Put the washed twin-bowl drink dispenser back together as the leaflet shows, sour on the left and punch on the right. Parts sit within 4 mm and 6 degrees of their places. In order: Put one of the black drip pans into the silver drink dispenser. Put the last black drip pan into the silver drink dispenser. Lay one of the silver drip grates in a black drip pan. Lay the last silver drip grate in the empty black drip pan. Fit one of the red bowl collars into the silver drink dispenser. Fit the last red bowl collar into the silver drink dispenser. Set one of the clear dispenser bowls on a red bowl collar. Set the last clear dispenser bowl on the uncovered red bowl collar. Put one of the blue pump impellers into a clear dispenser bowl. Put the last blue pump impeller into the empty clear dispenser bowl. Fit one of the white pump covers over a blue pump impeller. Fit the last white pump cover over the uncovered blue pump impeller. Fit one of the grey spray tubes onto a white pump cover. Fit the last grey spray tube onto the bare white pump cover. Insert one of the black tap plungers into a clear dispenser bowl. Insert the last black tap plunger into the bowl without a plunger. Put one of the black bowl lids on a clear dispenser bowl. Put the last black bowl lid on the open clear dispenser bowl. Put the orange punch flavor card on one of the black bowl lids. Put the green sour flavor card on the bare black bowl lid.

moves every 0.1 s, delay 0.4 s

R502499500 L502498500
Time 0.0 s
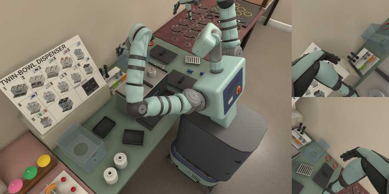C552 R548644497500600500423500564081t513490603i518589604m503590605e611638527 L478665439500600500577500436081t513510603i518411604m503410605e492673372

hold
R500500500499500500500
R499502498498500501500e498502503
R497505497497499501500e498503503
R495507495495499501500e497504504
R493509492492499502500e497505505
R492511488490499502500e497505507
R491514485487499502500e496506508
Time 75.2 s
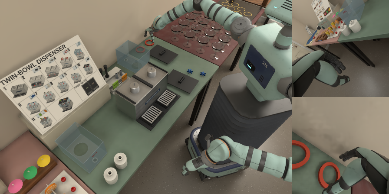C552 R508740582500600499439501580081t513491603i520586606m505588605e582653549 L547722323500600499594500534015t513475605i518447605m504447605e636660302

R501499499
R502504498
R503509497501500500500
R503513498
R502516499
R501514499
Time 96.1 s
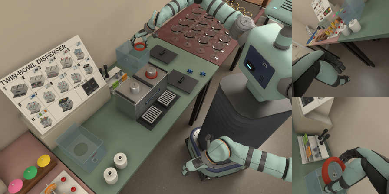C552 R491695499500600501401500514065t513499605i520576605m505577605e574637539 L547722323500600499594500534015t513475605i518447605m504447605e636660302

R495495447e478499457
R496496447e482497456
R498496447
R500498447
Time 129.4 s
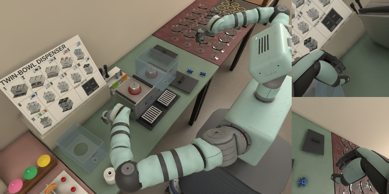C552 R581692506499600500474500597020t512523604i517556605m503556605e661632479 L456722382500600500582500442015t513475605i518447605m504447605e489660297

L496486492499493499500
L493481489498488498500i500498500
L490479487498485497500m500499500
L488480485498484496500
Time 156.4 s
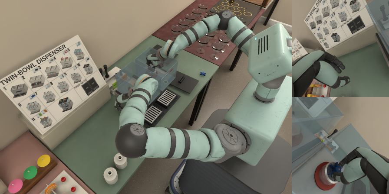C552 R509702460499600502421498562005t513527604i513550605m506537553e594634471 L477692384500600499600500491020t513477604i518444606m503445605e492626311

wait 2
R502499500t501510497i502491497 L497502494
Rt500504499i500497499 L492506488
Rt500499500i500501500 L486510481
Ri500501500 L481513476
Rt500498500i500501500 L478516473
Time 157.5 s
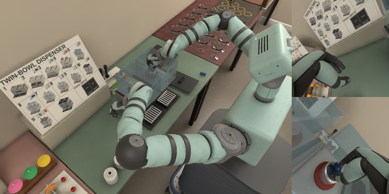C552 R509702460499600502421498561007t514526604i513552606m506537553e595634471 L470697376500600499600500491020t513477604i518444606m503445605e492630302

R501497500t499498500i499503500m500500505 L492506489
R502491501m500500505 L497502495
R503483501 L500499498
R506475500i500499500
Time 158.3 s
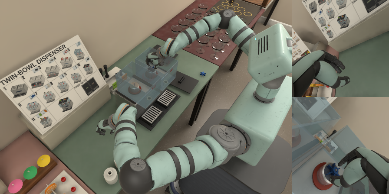C552 R509698460499600502421498562019t513517604i512561605m506537561e596632471 L457707361500600500600500491020t513477604i518444606m503445605e495635290

R528472509500506499500e523481501
R527482511499507500500e522488503
R527491513499508500500
R529501516500510499500
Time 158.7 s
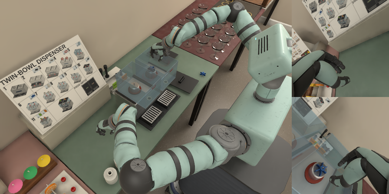C552 R516682462498600502421498561019t513517604i512561605m506536562e605623472 L457707361500600500600500491020t513477604i518444606m503445605e495635290

R530510519500511499500
R533516522500514499500
R536522524499516499500
R537526523499517499500
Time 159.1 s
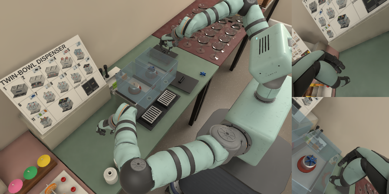C552 R527674466498600501428498569019t513517604i512561605m506536562e615617474 L458707361500600500600500491020t513477604i518444606m503445605e495635290

R538528520500518500500 L501498500
R537530517500517500500
R536532515500516499500
R536534513500515499500
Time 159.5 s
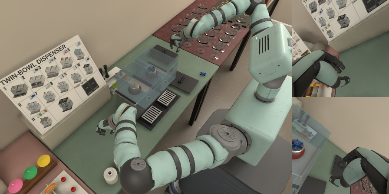C552 R541682476499600501444499583019t513517604i512561605m506536562e625618477 L458707361500600500600500491020t513477604i518444606m503445605e495635290

R535535511500513500500
R535535510500509500500
R535535510500505499500e516514505
R536535510
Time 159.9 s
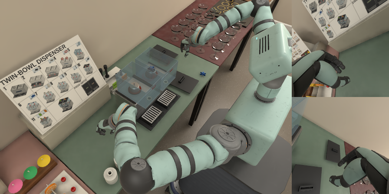C552 R558696484500600500467500594019t513517604i512561605m506536562e633623480 L458707361500600500600500491020t513477604i518444606m503445605e495635290

R535535509
R535535509
R535534510
R533532510
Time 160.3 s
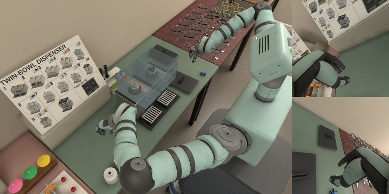C552 R573712489500600500481500598019t513517604i512561605m506536562e640630482 L458707361500600500600500491020t513477604i518444606m503445605e495635290

R530529510e519517500
R523521508
R515513506
R508506502
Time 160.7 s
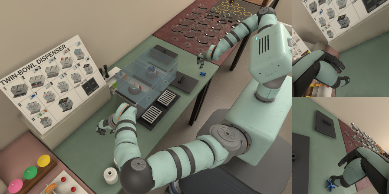C552 R588728494501600500481500598019t513517604i512561605m506536562e650638484 L458707361500600500600500491020t513477604i518444606m503445605e495635290

hold
hold
hold
hold
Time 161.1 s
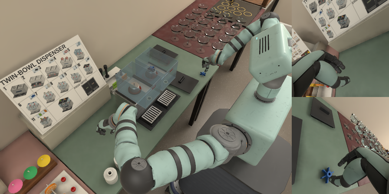C552 R598739498500600500481500598019t513517604i512561605m506536562e656643483 L458707361500600500600500491020t513477604i518444606m503445605e495635290

hold
R499499499
hold
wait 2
R501504500500500501500t500499500i500502500
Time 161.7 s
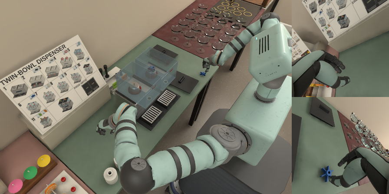C552 R599739498500600500481500598019t513517604i512561605m506536562e656644483 L458707361500600500600500491020t513477604i518444606m503445605e495635290

R500511500
R500515500
R501517500
R501514500
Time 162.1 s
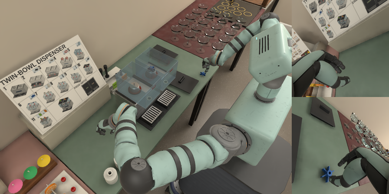C552 R599739498501600500481500598019t513517604i512561605m506536562e656644483 L458707361500600500600500491020t513477604i518444606m503445605e495635290

R501510499
R501504499
R501500499
hold
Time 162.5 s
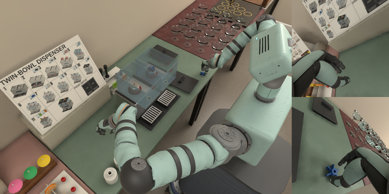C552 R598746498500600500481500598020t513517604i512563605m506537562e653648485 L458707361500600500600500491020t513477604i518444606m503445605e495635290

hold
R500499500t500505500i500495500
hold
R500499499i500495500
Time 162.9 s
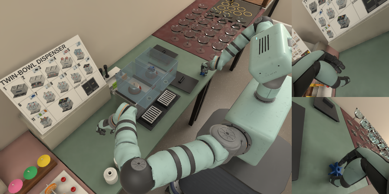C552 R599749498500600500481500598020t513517604i512563605m506537562e652650485 L458707361500600500600500491020t513477604i518444606m503445605e495635290

Rt500504500i500495500
Ri500495500
Rt500503500i501495500
Rt500503500i501494500
Rt500503500i501495500
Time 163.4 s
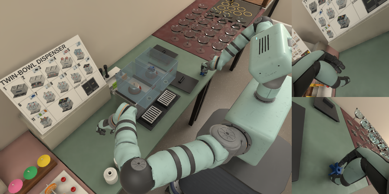C552 R598749498500600500481500598013t513521604i512558605m506536562e651650485 L458707361500600500600500491020t513477604i518444606m503445605e495635290

Rt500504500i501494500
Rt500502500i500496499
Rt500507498i501491497m500500499
Rt501512496i502487495m500500497
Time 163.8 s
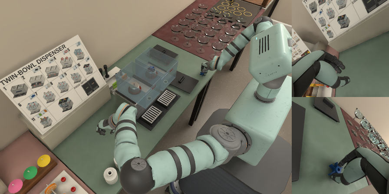C552 R598749498500600500481500598008t513524604i513553606m506537562e651650485 L458707361500600500600500491020t513477604i518444606m503445605e495635290

Rt501514495i502487495
Rt501514495i502487495m500500497
Rt501514496m500500497
hold
Rm500500497
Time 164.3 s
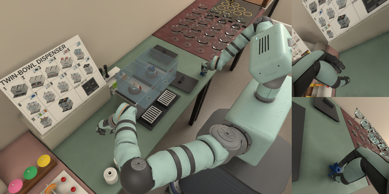C552 R598749498500600500481500598005t513526604i513550605m506537560e651650485 L458707361500600500600500491020t513477604i518444606m503445605e495635290

hold
hold
Rm500500498
hold
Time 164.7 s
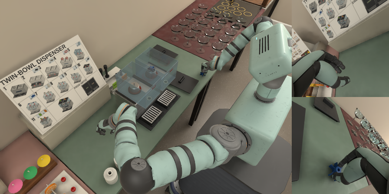C552 R598749498500600500481500598005t513526604i513550605m506537557e651650485 L458707361500600500600500491020t513477604i518444606m503445605e495635290

hold
Rm500501499
hold
R500494499
R500486499
R498475498500499500500
R495465495500498500500
R491458491500497500500
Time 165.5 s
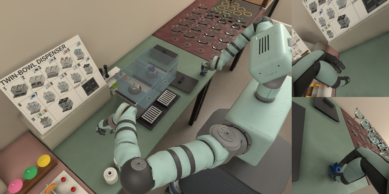C552 R598749498500600500481500598005t513526604i513550605m506538553e651650485 L458707361500600500600500491020t513477604i518444606m503445605e495635290

R485454489500495500500
R480453486500495500500
R476455483500495500500
R473458482500494500500e488483499
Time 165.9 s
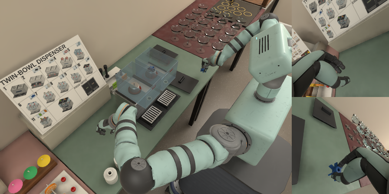C552 R596737496500600500479500598005t513526604i513550605m506538553e656645484 L458707361500600500600500491020t513477604i518444606m503445605e495635290

R472460481500494500500
R471460481500494500500
R470461480499493500500
R469462480499493500500
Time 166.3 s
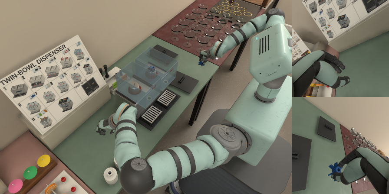C552 R587717490499600500471500596005t513526604i513550605m506538553e658637481 L458707361500600500600500491020t513477604i518444606m503445605e495635290

R468463479500493500500
R467464479500493500500
R467465478500493500500e470480493
R466467477500493501500e469480491
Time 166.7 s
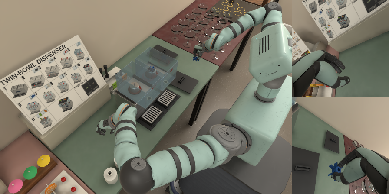C552 R573700481500600500462500592005t513526604i513550605m506538553e651630481 L458707361500600500600500491020t513477604i518444606m503445605e495635290

R465469477500493501500
R463472476500493500500
R462476475500492500500
R460480474500492501500
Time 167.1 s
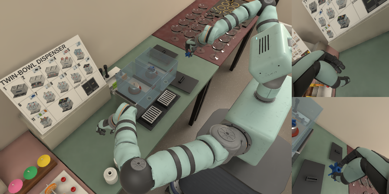C552 R558685472500600500452500588005t513526604i513550605m506538553e638621479 L458707361500600500600500491020t513477604i518444606m503445605e495635290

R459485473500493501500
R458491472500493501500
R457495472500493501500
R457499473500493501500
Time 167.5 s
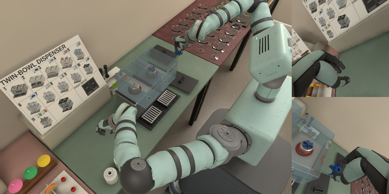C552 R541673461501600500442500582005t513526604i513550605m506538553e623614474 L457707361500600500600500491020t513477604i518444606m503445605e495635290

R457501474500493501500
R457503475500494501500
R457505475500494502500
R460508478500495502500
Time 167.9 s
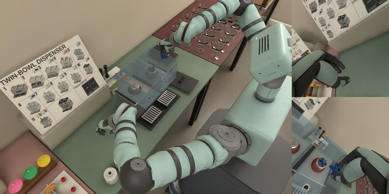C552 R521670448501600500434501575005t513526604i513550605m506538553e605613466 L457707361500600500600500491020t513477604i518444606m503445605e495635290

R466512482500496501500
R474517488500496501500
R481523493500496502500t502514496i502488496
R485529497500497502500
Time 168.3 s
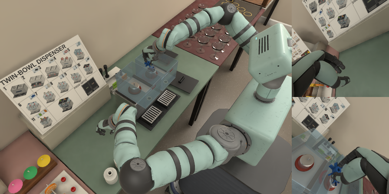C552 R501672437501600500427501569005t513526604i513550605m506538553e587618456 L457707361500600500600500491020t513477604i518444606m503445605e495635290

R486535499500497501500
R489533499500497501500
R494526499
R499515500
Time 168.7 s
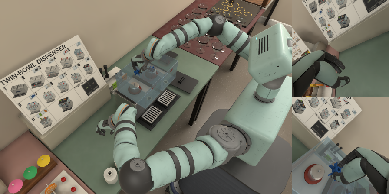C552 R490681431501600500423501564005t513526604i513550605m506538553e577626448 L457707361500600500600500491020t513477604i518444606m503445605e495635290

hold
R502500501
R502499501
hold
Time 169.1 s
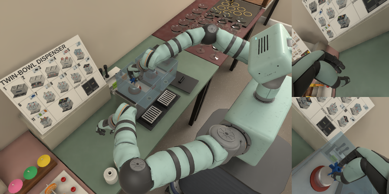C552 R485695431500600499421501562005t513527604i513550606m506538553e572636446 L457707361500600500600500491020t513477604i518444606m503445605e495635290

hold
hold
R503498501
hold
hold
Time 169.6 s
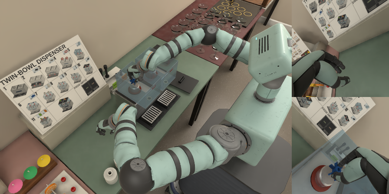C552 R485695431500600500421500562005t513527604i513550606m506538553e572637446 L457707361500600500600500491020t513477604i518444606m503445605e495635290

hold
R502499499
R504499498501499502500
R504500499
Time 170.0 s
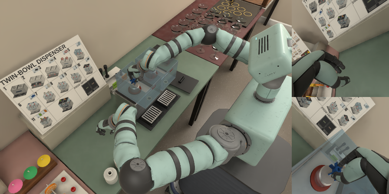C552 R485695431500600500421500562005t513527604i513550606m506538553e572637447 L457707361500600500600500491020t513477604i518444606m503445605e495635290

R503501500501500501500
R502503500
R502503500
R501503500
R501503500
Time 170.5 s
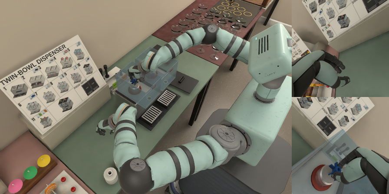C552 R486696431498600501421498561005t513527604i513550606m506538553e572637447 L457707361500600500600500491020t513477604i518444606m503445605e495635290

R502503500
R502503500
R502503500
R502503500
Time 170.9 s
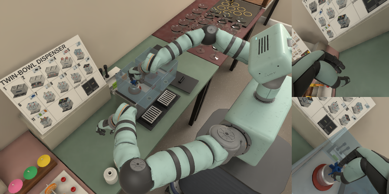C552 R485698430498600501421498561005t513527604i513550606m506538553e572638447 L457707361500600500600500491020t513477604i518444606m503445605e495635290

R502503500
R502503500
R502502500
hold
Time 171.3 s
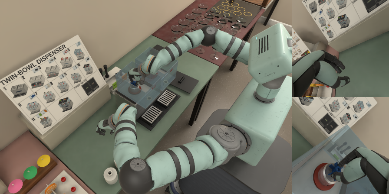C552 R486700431498600501421498561005t513527604i513550606m506538553e572639447 L457707361500600500600500491020t513477604i518444606m503445605e495635290

hold
hold
Lt500504501i500495501m500498501
Lt500514502i501485502m501489502
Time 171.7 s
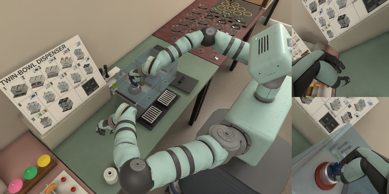C552 R486702430498600501421498561005t513527604i513551606m506538553e572640447 L457707361500600500600500491020t513477604i518444606m503445605e495635290

Lt500525501i501475501m501477502
Lt500527498i501475498m502475500
Lt500521497i501482497m502477498
hold
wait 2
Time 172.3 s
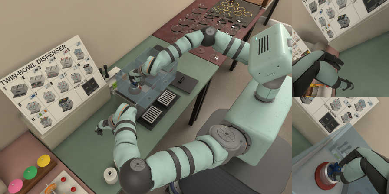C552 R486702430498600501421498561005t513527604i513551606m506538553e572640447 L457707361500600500600500491056t513495607i519424608m504429607e495635290

hold
hold
Rt501512496 L502499499t500498501i501500500m500501500
Rt500506498i501494498 L502503493500497500500t500493501i500505500m500505500
Rt500499500i500501500 L502509486500493500500i500504500
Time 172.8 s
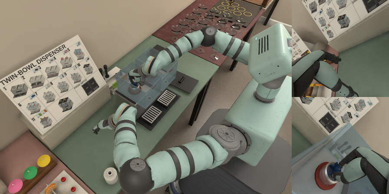C552 R486702430498600501421498561005t513527604i513551606m506538553e572640447 L457707361500600500600500491081t513510603i520413605m506411605e495635290

L501514480500489500500t500495501i500502500m500505500
R501499500t500499500i500501500 L500517476500486501500i500499499m500504500
Rt500498500i500502500 L501518475500484500500t500498500i500497498
Rt500497500i499503500 L501517475500483500500t500500499i500495498m500501500
Rt500491500i499510499m500500503 L502515476500483500500t500496501i500496499m500504500
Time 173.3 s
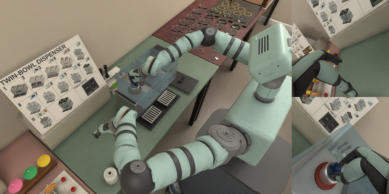C552 R486702430498600501421498561007t513526604i513552606m506538553e572640447 L458710357500600500600500498075t513505604i520419607m506415605e496636289

Rt500489500i500510499m500500504 L504514475499483500500t500501500i501494498m500501500
Rt500490500m500499504 L505513474499482500500i501498498m500499500
R502497500t500492500i500501500m499500505 L506513474500482500500i501498499m500498500
R502490500t500501500m499500505e500493497 L506512473500484500500
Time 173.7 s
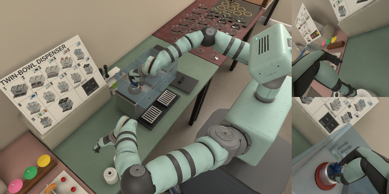C552 R485702430498600501421498561010t513524604i513554606m506538553e571640447 L457719346500600501597500523071t513503605i519420607m506418605e496638287

R502482500t500504500m500500504 L506512473499486500500i500497498
R504473501i500499500 L505510478499489500500i500497498
R505466503 L504508484500493500500t500498500i500494498m500502500
R508461508 L502504492t500489501i500498499m500506500
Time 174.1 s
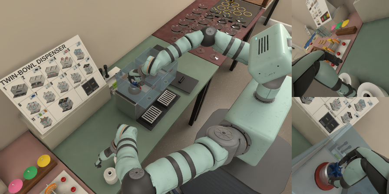C552 R485701431498600501421498561024t513513604i512562605m505537559e572640447 L459725334500600501588500548071t513503605i520420607m506418605e496640285

R513460514 Lt500481501i500502500m500509500
R518463521 Lt500503499i500495498m500498500
R522469527 Li500495498
R526476534500500499500 Li501494498m500494500
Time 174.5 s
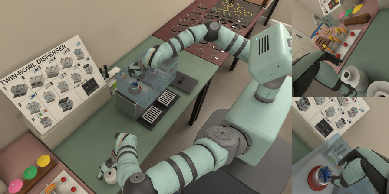C552 R487689431498600501421498561019t513517604i512561605m506537562e573633448 L460730325500600501580500560070t513502605i520420607m505419605e498641283

R529482540 Li501497498
R531488543 Lt500502500i501497498
R532493544499500499500 Li500497498
R532498545 Li500497498
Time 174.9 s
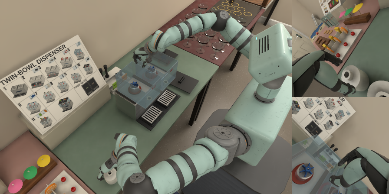C552 R494674442497600501421497561019t513518604i512561605m506537562e582625455 L460730325500600500580500560067t513500605i519421607m506420605e498641283

R532502545e533503521 Li500497498
R531506544e533506519 Li500497498
R530511542 Li500497498
R528517538500500499500 Li500497498
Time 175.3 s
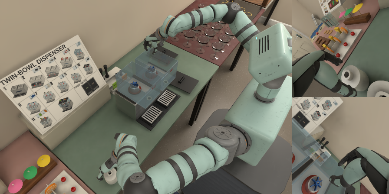C552 R508670461498600500421499561019t513518604i512561605m506537562e597623468 L460730325500600500580500560071t513503604i520421607m506419605e498641282

R524522533 Li500497498
R519528525 Li501497498
R514531517 L501498500500499500500i501497498
R508527510 Li501497498
